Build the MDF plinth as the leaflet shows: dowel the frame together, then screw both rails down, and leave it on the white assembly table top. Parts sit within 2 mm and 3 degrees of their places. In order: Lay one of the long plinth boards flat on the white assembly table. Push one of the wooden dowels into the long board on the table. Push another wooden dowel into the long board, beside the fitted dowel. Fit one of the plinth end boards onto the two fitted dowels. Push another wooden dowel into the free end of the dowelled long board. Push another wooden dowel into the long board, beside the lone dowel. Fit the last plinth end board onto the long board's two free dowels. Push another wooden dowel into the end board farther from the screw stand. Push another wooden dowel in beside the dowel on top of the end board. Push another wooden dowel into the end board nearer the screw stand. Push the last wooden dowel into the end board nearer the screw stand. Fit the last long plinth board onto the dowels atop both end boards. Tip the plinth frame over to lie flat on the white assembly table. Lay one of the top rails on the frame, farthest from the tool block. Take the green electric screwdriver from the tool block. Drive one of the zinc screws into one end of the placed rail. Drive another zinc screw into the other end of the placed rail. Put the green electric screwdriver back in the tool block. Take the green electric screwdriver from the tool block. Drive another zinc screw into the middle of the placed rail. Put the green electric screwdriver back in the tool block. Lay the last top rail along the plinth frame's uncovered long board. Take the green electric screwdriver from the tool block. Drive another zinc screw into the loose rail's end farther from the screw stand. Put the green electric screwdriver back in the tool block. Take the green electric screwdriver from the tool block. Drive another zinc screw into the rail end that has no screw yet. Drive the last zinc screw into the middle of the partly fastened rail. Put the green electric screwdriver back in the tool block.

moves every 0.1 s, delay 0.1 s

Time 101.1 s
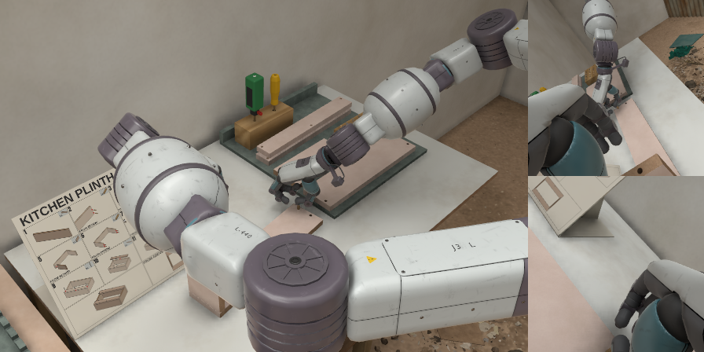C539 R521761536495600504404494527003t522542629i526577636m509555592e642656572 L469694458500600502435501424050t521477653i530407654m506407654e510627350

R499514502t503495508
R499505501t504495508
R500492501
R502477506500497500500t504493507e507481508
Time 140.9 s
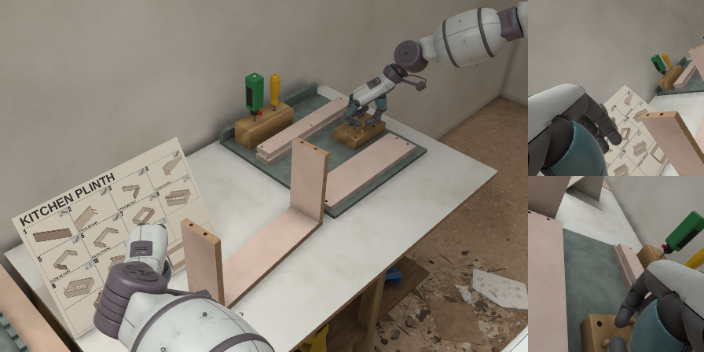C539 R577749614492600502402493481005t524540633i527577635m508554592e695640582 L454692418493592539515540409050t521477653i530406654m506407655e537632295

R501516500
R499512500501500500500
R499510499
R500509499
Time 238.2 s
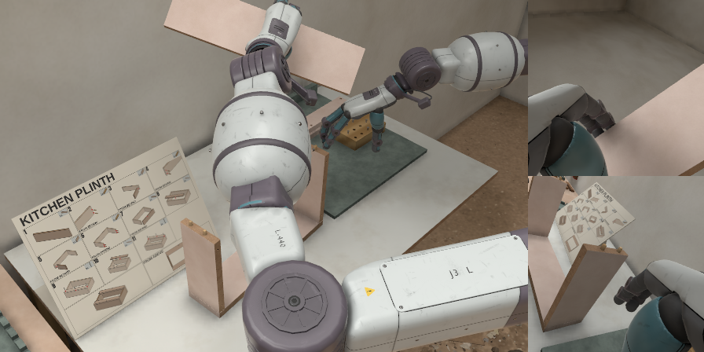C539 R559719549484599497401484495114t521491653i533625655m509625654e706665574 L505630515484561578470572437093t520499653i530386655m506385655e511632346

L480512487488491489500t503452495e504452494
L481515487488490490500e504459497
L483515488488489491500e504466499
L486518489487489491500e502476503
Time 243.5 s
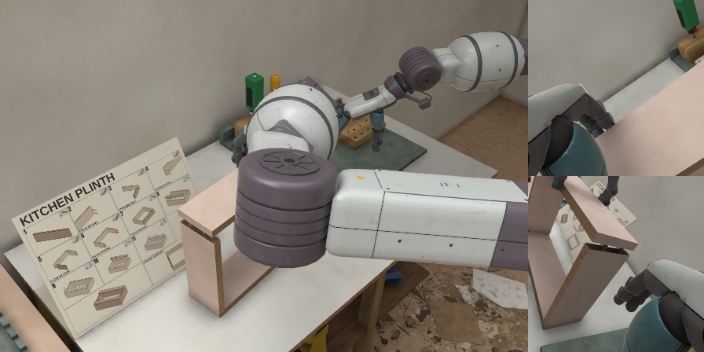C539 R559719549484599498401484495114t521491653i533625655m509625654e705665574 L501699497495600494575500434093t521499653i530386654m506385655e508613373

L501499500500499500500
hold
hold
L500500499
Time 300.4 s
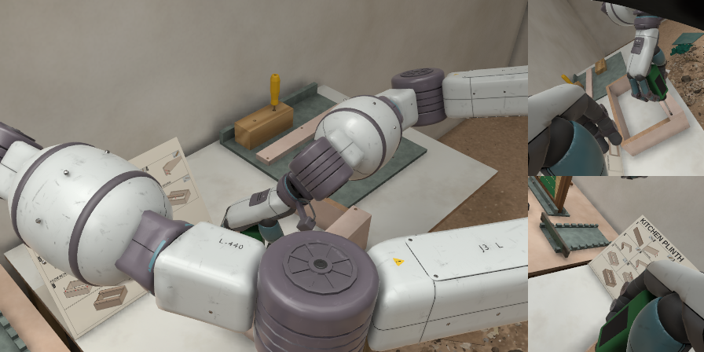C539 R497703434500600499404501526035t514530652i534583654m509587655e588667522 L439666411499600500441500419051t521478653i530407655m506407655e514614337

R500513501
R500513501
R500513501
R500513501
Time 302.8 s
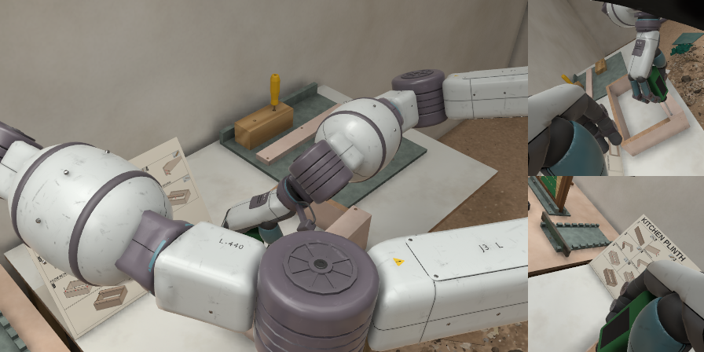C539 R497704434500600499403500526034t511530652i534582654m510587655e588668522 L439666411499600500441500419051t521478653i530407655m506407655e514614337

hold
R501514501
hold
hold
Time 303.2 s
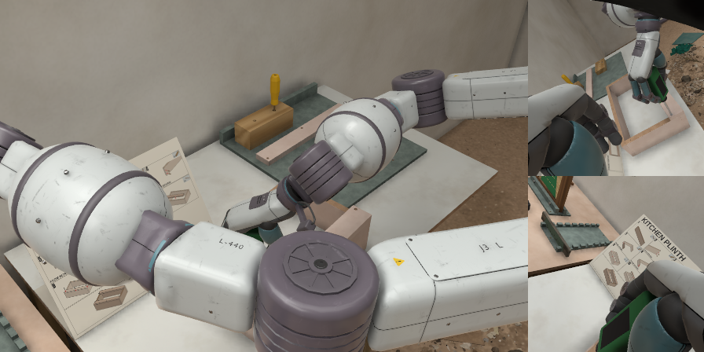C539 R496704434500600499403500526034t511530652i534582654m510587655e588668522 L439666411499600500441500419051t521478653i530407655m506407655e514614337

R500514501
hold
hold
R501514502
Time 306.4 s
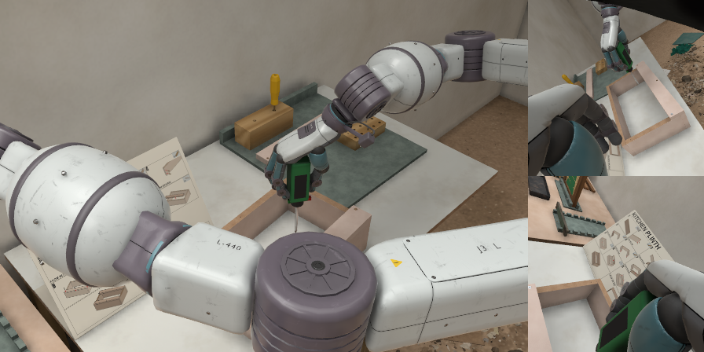C539 R521697481500600501400500497035t511530652i534583654m509587655e628662563 L438665411499600501441500419051t521478653i530407655m506407655e514614337

R524501549500491500500e551489527
R524500549500491500500e551488523
R524501549500490499500e550487519
R524501549499490499500t506540486e548486516
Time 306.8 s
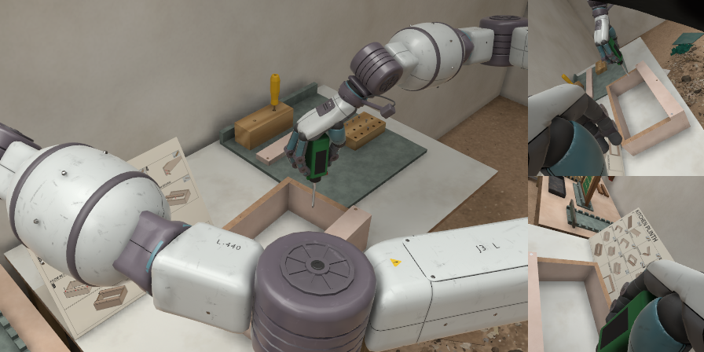C539 R533698502499600502402500482034t510530652i534582654m510587655e651657574 L438666411499600500441500419051t521478653i530407655m506407655e514614337

R523501550499491500500e546487513
R523502550500491500500e543488511
R522501550500491500500e540488508
R522501550499491499500e536490505
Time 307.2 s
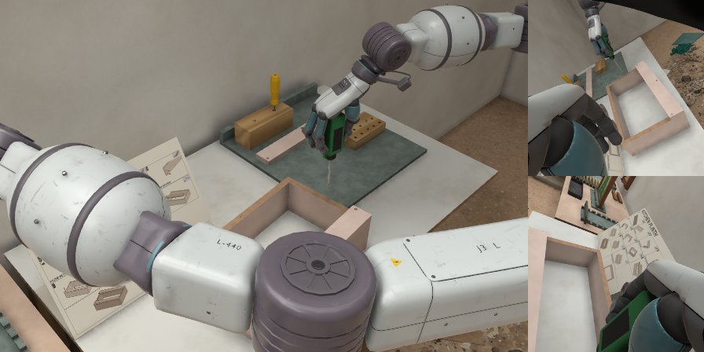C539 R543698523499600501405499468034t508531651i534581654m511588655e672651580 L438666412499600501441500419051t521478653i530407655m506407655e514614337

R522501550499492499500e533490503
R522503550500492500500e530491502
R521503550500492500500
R521503550500493499500
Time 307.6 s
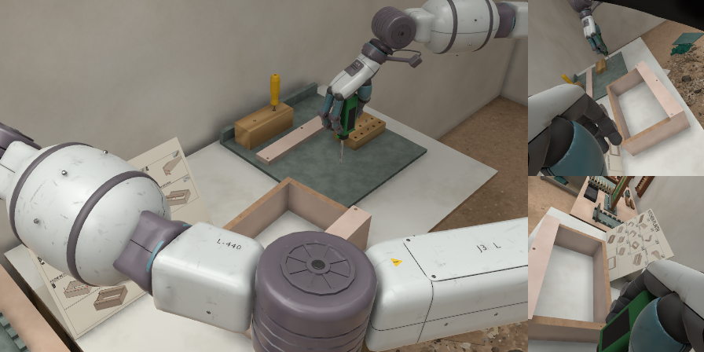C539 R553699545499600500410499456034t508531651i534581654m511588655e687647581 L438666411499600501441500419051t521478653i530407655m506407655e514614337

R520503550500493499500
R521504550500493499500
R521503551500494500500e513495500
R520504550501494500500e510495500
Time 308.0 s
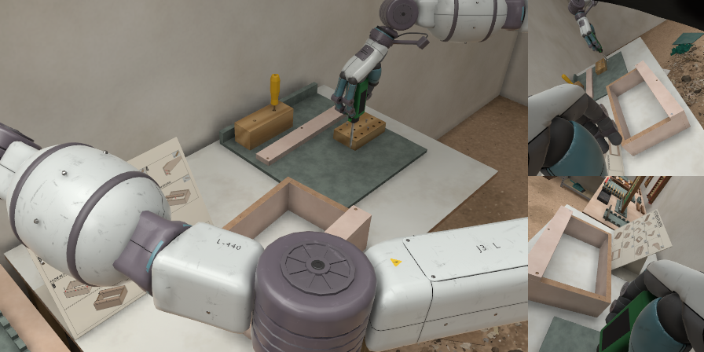C539 R563701567499600500416499446034t508531651i534581654m511588655e696646581 L438666411499600500441500419051t521478653i530407655m506407655e514614337

R520504550501494500500e506497500
R520505549500494499500e502499500
R520506550500494499500e498501500
R519507550501494499500e495502500
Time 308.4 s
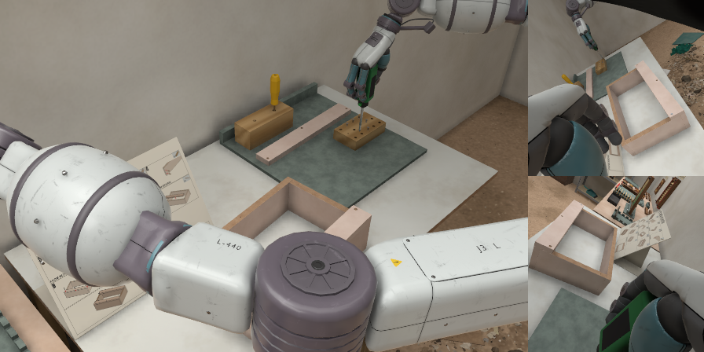C539 R572703589499600499421498439034t508531651i534581654m511588655e699644581 L438666411499600500441500419051t521478653i530407655m506407655e514614337

R519508549501494499500e492502500
R518511545500495499500e489504500
R515514540500496500500e488505500
R509517525
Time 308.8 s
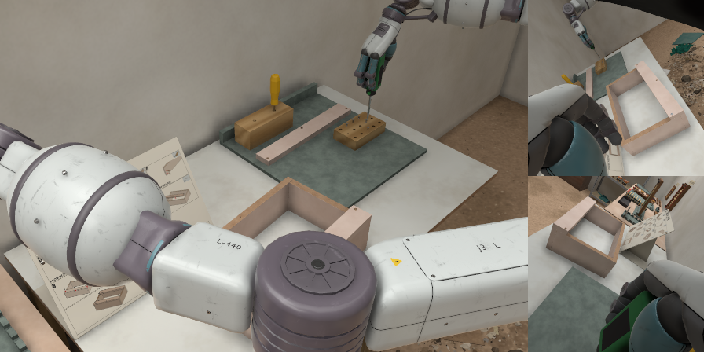C539 R581707610499600499427498432034t508531651i534581654m511588655e696646581 L438666411499600500441500419051t521478653i530407655m506407655e514614337

R503517509501499499500
R501510501
R500503499
hold
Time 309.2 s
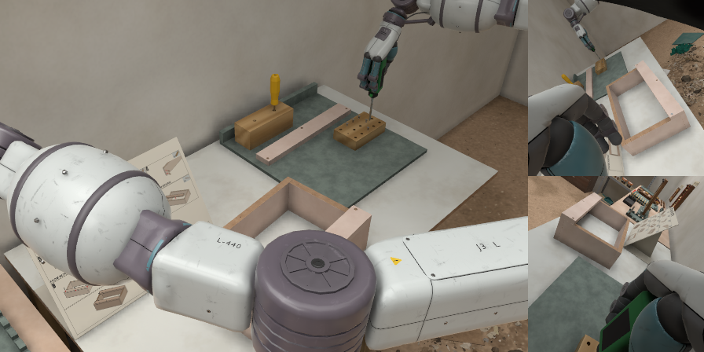C539 R584713617499600498428498430034t508531651i534581654m511588655e693648580 L438666412499600500441500419051t521478653i530407655m506407655e514614337

hold
R499507500501500500500
R499514500
R499513499
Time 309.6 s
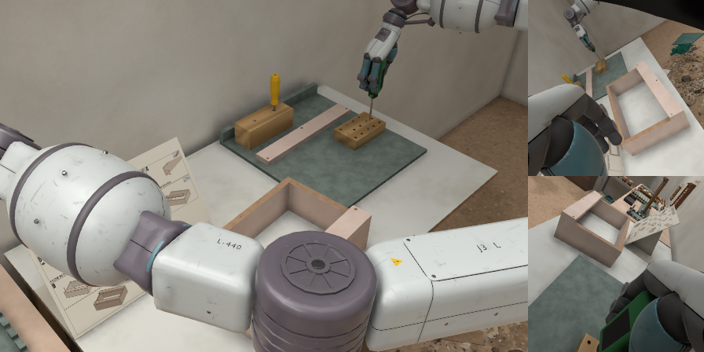C539 R584715617499600499428499430034t508531651i534581654m511588655e693649580 L438666411499600500441500419051t521478653i530407655m506407655e514614337

R499507499
R500505499
R501505500
R500504500
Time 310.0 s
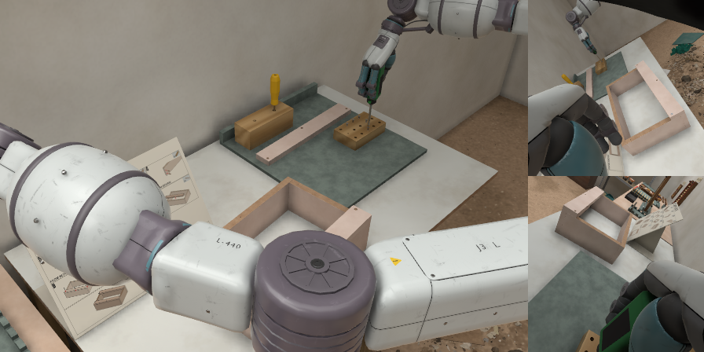C539 R583719617499600499428499430034t508531651i534581654m511588655e693651580 L438666412499600500441500419051t521478653i530407655m506407655e514614337

R500506500
hold
hold
Rt511539488i498485495m497476491
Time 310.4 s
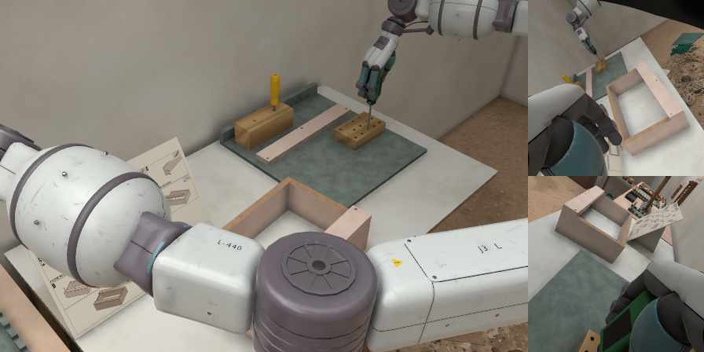C539 R583720617499600500428499430033t506531651i534581654m511588655e692651580 L438666411499600501441500419051t521478653i530407655m506407655e514614337

hold
hold
R500500500
R500494499501500500500
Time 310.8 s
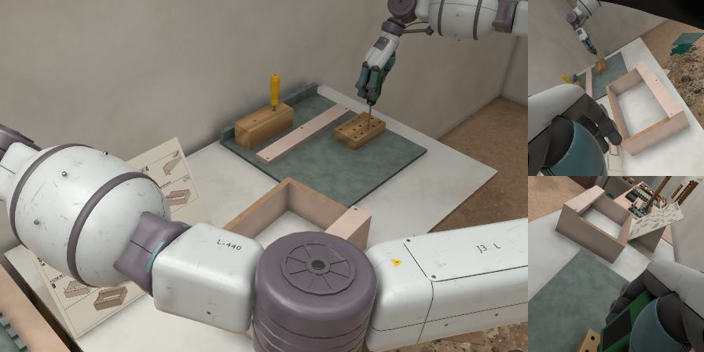C539 R583720617499600500428499430033t507531651i534581654m510588655e692651580 L438666411500600500441500419051t521478653i530407655m506407655e514614337

R500486499
R500477500
R500473499
R500472498e503488502
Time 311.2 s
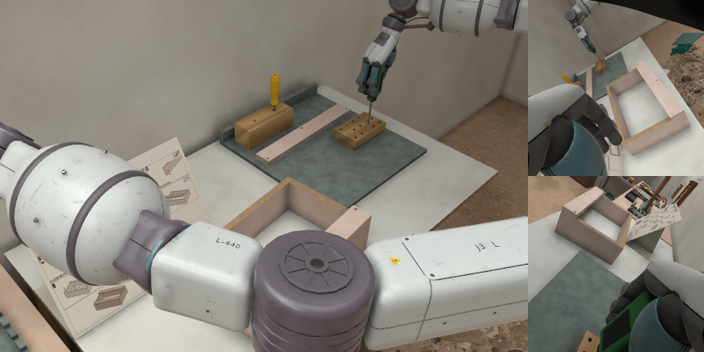C539 R583715617499600501428500430034t508530651i534581654m510588655e694649580 L438666412499600500441500419051t521478653i530407655m506407655e514614337

R499473488500499500500e506488502
R497476472499498500500e510490501
R495482457499497500500e511493501
R495488450500497500500e513496500
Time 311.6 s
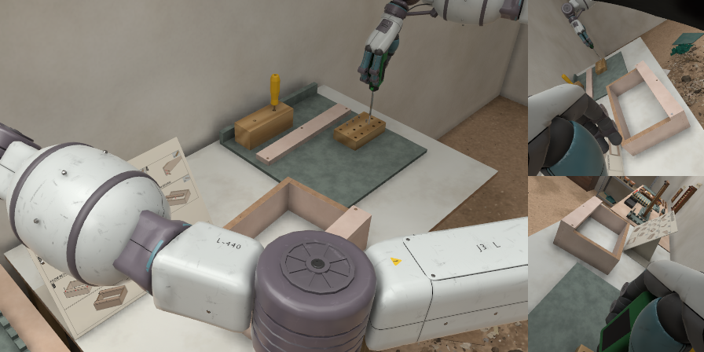C539 R583704611499600500429499429034t508530651i534581654m510588655e697645581 L438666412499600500441500419051t521478653i530407655m506407655e514614337

R494493447499497500500e511498499
R493494446499498500500e508498499
R493496447499498500500e504498500
R492498447498498500500
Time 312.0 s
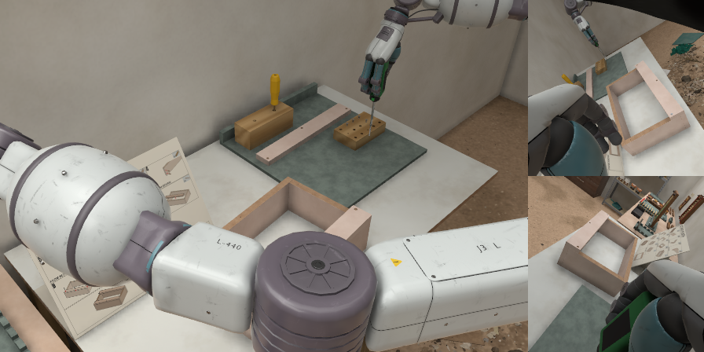C539 R579700588499600501432500426034t508530651i534581654m510588655e702643580 L438666411499600501441500419051t521478653i530407655m506407655e514614337

R489495448498497500500
R486491449498496500500
R485490449498496500500
R485490449499497501500e484503501
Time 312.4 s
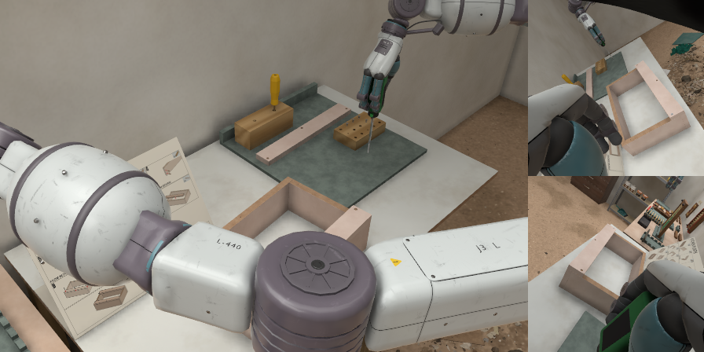C539 R575698565500600499436499424034t508530651i534581654m510588655e700644581 L438666412499600500441500419051t521478653i530407655m506407655e514614337

R486488449499498501500e484501501
R488488449499498501500e483502501
R489489448e480503500
R490490448500499500500e478504500
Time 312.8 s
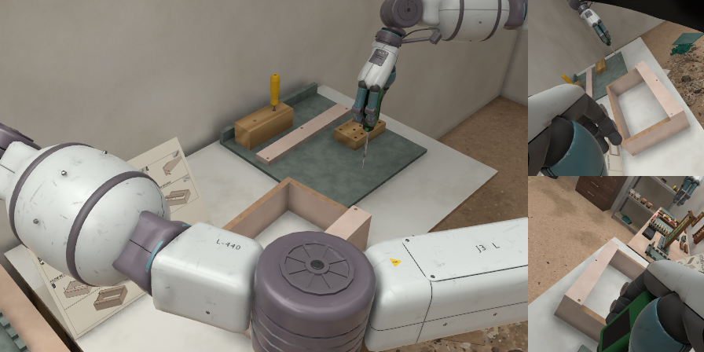C539 R568694543499600498439498421034t508530651i534581654m510588655e692646581 L438666411499600500441500419051t521478653i530407655m506407655e514614337

R489489448500498500500e475504499
R489491448499497501500e473505499
R490491450e472505498
R491495453e472506497
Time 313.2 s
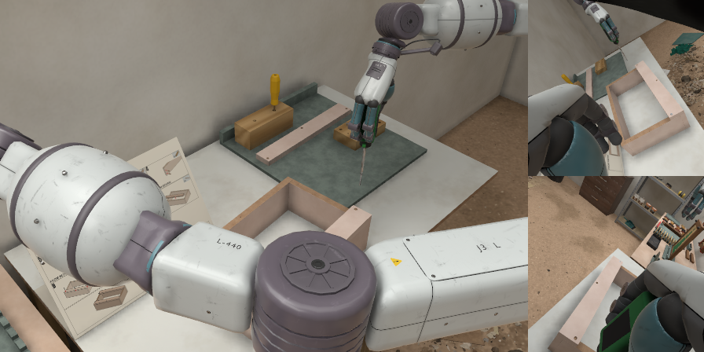C539 R563690520499600498441498419034t508530651i534581654m510588655e681647581 L438666411499600500441500419051t521478653i530407655m506407655e514614337

R494501466e480505497
R498510484500500500500
R500512497
hold
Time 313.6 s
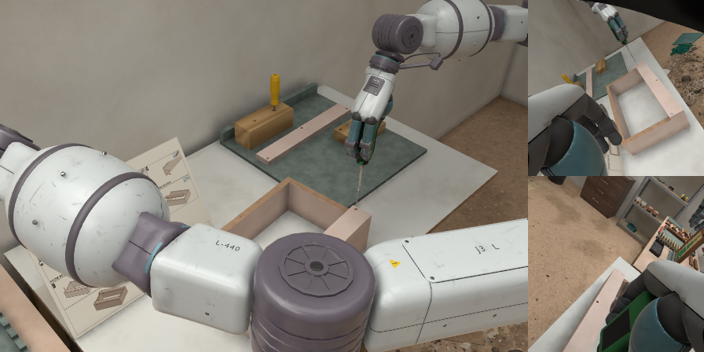C539 R560691506499600498441498419034t508530651i534581654m510588655e673650580 L438666411500600500441500419051t521478653i530407655m506407655e514614337

R500499501
hold
hold
R500502500
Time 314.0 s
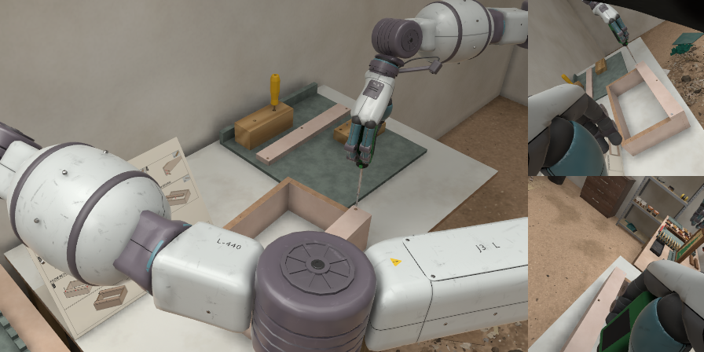C539 R560692506499600498441498419034t508530651i534581654m510588655e673651580 L438666412499600500441500419051t521478653i530407655m506407655e514614337

R499507501
R499509501
R500508500
R501508499
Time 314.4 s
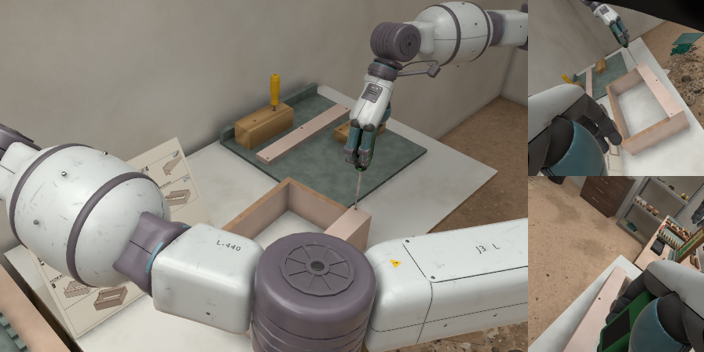C539 R559695506499600498441498419034t508530651i534581654m510588655e673652580 L438666411499600500441500419051t521478653i530407655m506407655e514614337

R501509498
R501508498
R500507499
R500506500
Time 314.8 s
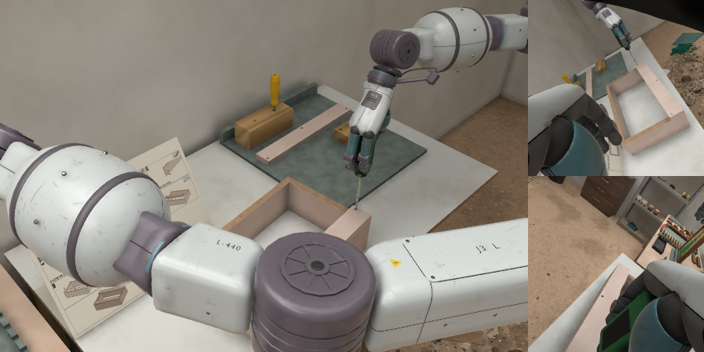C539 R560699506499600498441498419034t508530651i534581654m510588655e673653580 L438666411499600500441500419051t521478653i530407655m506407655e514614337

R500505500
R500506500
hold
hold
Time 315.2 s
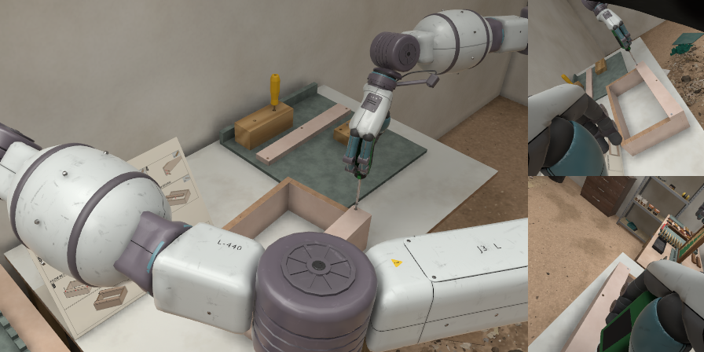C539 R560700506498600498441498419033t506531651i534581654m510588655e673654579 L439666411499600500441500419051t521478653i530407655m506407655e514614337

hold
hold
R501506500
R501507500
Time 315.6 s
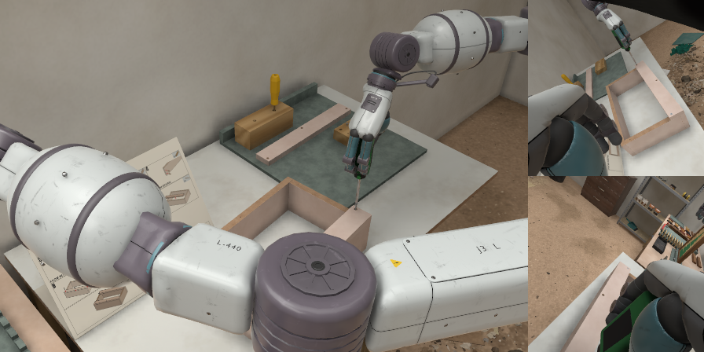C539 R559700506498600498441498419033t506531651i533581654m510588655e673654579 L438666411500600500441500419051t521478653i530407655m506407655e514614337

R500509500t513539488i498485495
R500510501
R500510501t519540487
R500510501
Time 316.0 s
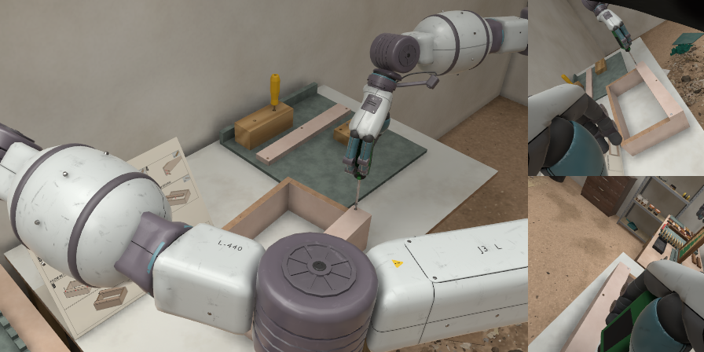C539 R560701506498600499441498419033t505531651i533580653m510588655e673654579 L439666411499600500441500419051t521478653i530407655m506407655e514614337

hold
R500511500
hold
hold
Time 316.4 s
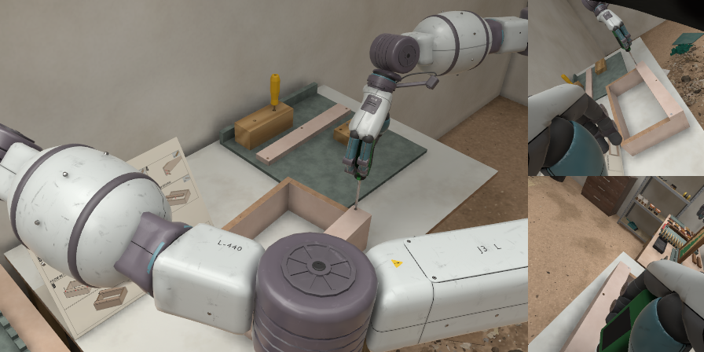C539 R559701506498600499442498419034t508531651i534581654m510588655e673654579 L439666411499600500441500419051t521478653i530407655m506407655e514614337

R501510501
R501510501
R500510501
R500511501
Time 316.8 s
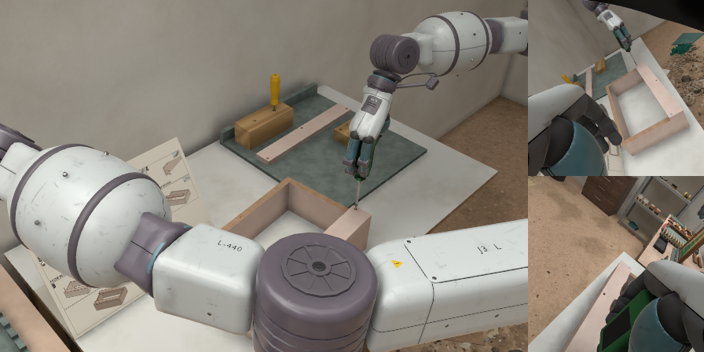C539 R560701506498600499442498419034t508531651i534581654m510588655e673655579 L439666411499600500441500419051t521478653i530407655m506407655e514614337

hold
hold
hold
R500511501
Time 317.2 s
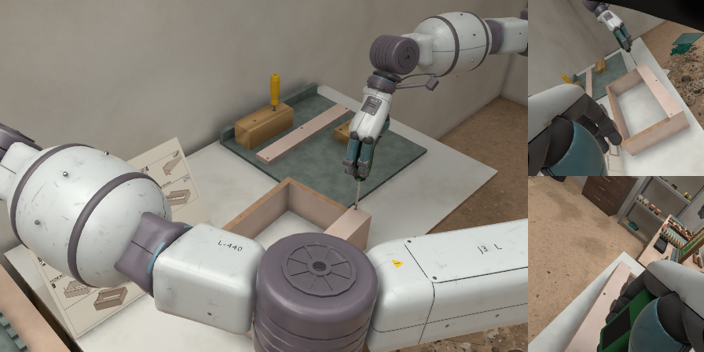C539 R560702506498600499442498419034t508531651i534581654m510588655e673655579 L439666411499600500441500419051t521478653i530407655m506407655e514614337

hold
hold
R500511500
R500511500
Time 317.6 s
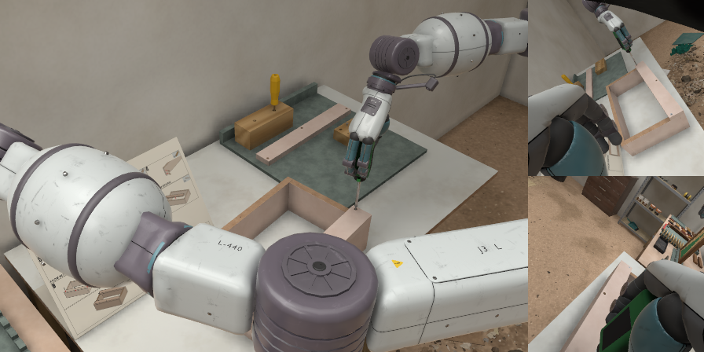C539 R559702506498600499442498419034t508531651i534581654m510588655e673655579 L439666411499600500441500419051t521478653i530407655m506407655e514614337

hold
R501511501
hold
R500511501
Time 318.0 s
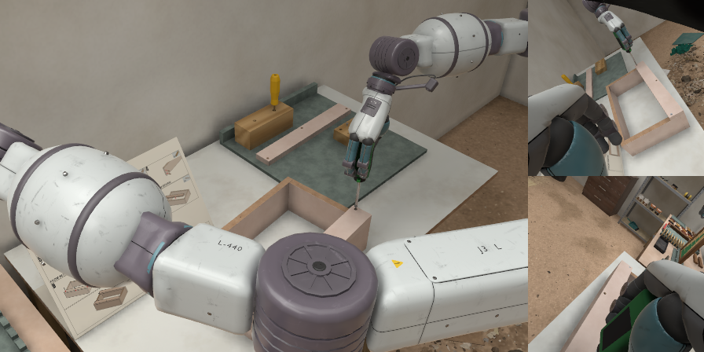C539 R559703505498600499442498419034t508531651i534581654m510588655e673655579 L439666411499600500441500419051t521478653i530407655m506407655e514614337

R500511501
R500511501
R501512501
hold
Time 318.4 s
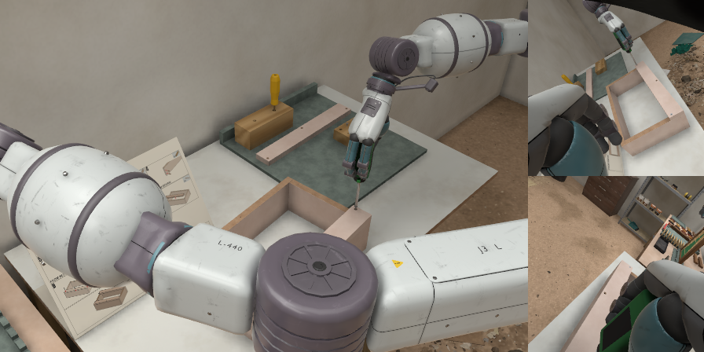C539 R559703506498600499442498419034t508531651i534581654m510588655e673655579 L439666411499600500441500419051t521478653i530407655m506407655e514614337

hold
R500511501
R500511501
R500512501
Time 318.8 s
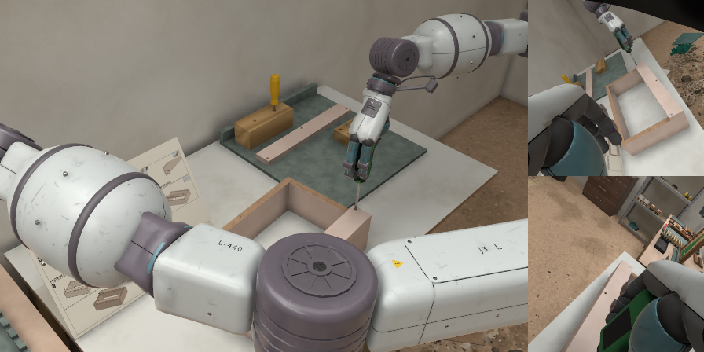C539 R560703505498600499442498418033t508531651i534581654m510588655e673655579 L439666411499600500441500419051t521478653i530407655m506407655e514614337

hold
hold
hold
R500512501
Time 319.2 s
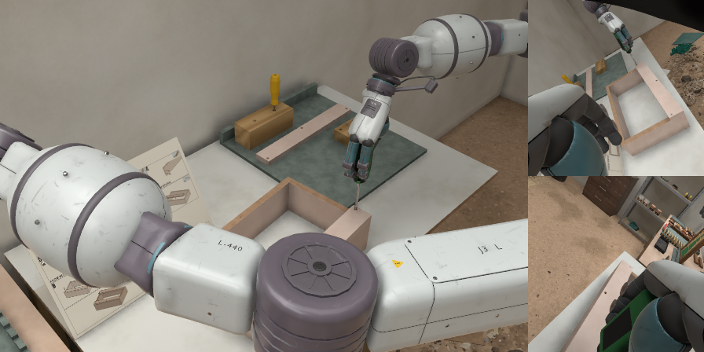C539 R559703505498600499442498418033t508531651i534581654m510588655e673656579 L439666411499600501441500419051t521478653i530407655m506407655e514614337

hold
R501512501
hold
hold
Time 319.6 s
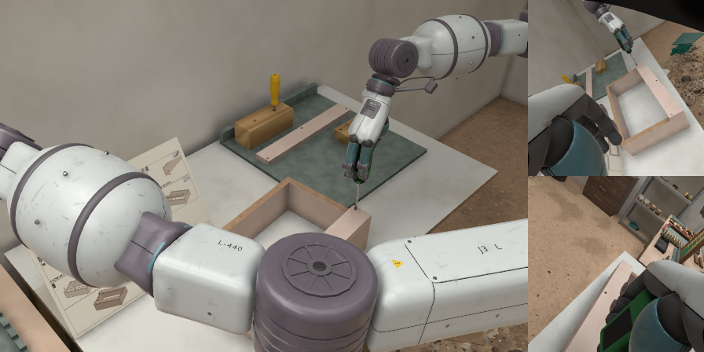C539 R559704505498600499442498418033t507531651i534581654m510589655e673656579 L439666411499600501441500419051t521478653i530407655m506407655e514614337

R500512501
R500512501
hold
R501512501
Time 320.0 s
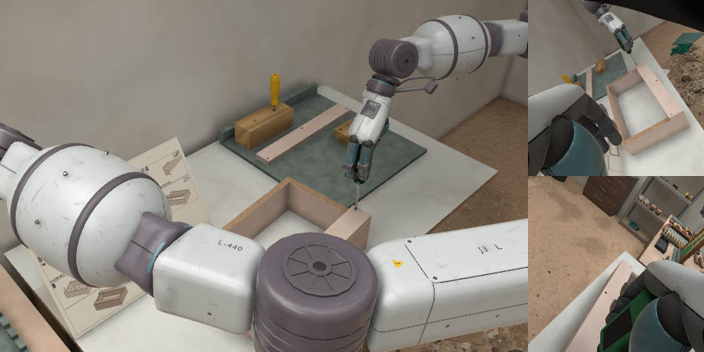C539 R559704505498600499442498418033t507531651i534581654m510589655e673656579 L439666411499600501441500419051t521478653i530407655m506407655e514614337

hold
R500512501
R500512501
hold
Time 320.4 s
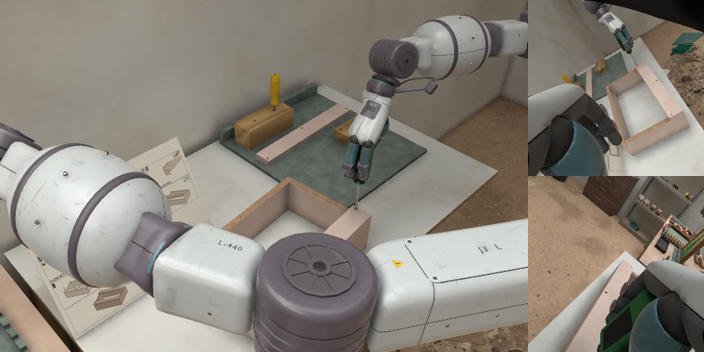C539 R559704505498600499442498418033t507532651i534581654m510589655e673656579 L439666411499600501441500419051t521478653i530407655m506407655e514614337

R501513501
hold
hold
hold
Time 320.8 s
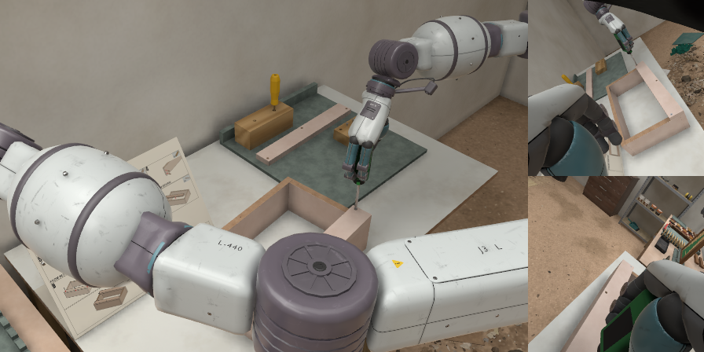C539 R559704505498600499442498418033t506532650i534581654m510589655e673656579 L439666411499600501441500419051t521478653i530407655m506407655e514614337

hold
hold
hold
hold
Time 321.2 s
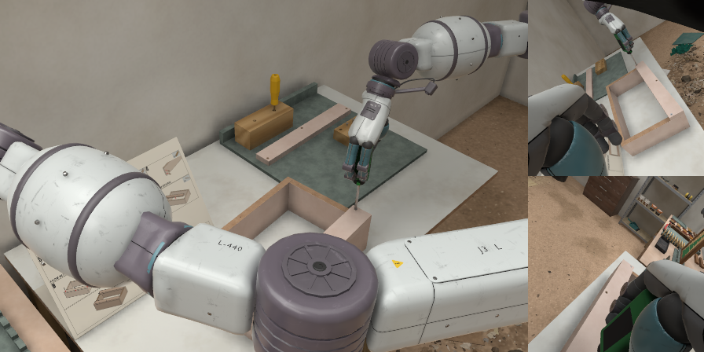C539 R559705505498600499442498418033t506532650i534581654m510589655e673656579 L439666411499600501441500419051t521478653i530407655m506407655e514614337

R500512502
R500513502
hold
R501512501
